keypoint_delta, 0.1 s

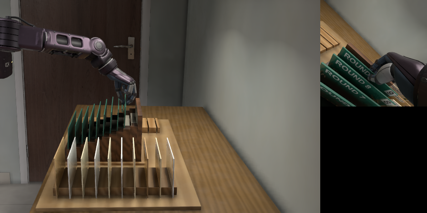R -102 328 1259, 5 100 -1, 99 -5 11, 2, tips 12 31 105, 20 46 105, 5 46 106, -8 36 47, -18 35 42. Base. Camera 521, 1 26 96, 100 -4 0

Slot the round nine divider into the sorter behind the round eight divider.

R501501501497500499505499500t500498500i500502500m500502500r500499501l500500500 B500500500
